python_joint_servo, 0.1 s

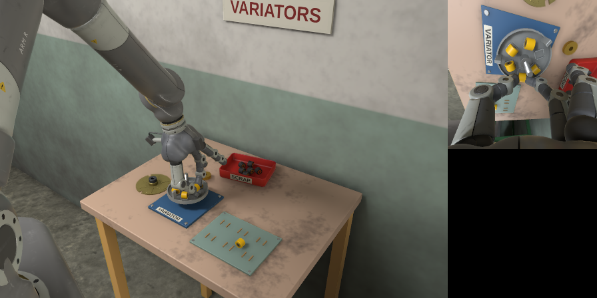R joints -59 51 -23 96 4 36 -1, 548 359 78, 19 -8 -98, 89 42 14, 9, tips 0 -17 175, 30 94 176, 0 15 177, -30 108 170. Torso joints 879. Camera 127 -366 665, 50 70 -50, 80 -59 -3
arm.servo_j([-1.024, 0.888, -0.407, 1.674, 0.068, 0.633, -0.016])
arm.gripper.move(0.009)
arm.move_thumb(0.000, -0.017, 0.175)
arm.move_index(0.030, 0.094, 0.176)
arm.move_middle(0.000, 0.015, 0.177)
arm.move_ring(-0.030, 0.108, 0.170)
torso.move(0.879)

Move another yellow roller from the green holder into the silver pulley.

arm.servo_j([-1.022, 0.892, -0.405, 1.672, 0.071, 0.629, -0.016])
arm.gripper.move(0.000)
arm.move_thumb(0.000, 0.001, 0.167)
arm.move_index(0.030, 0.094, 0.177)
arm.move_middle(0.000, -0.014, 0.163)
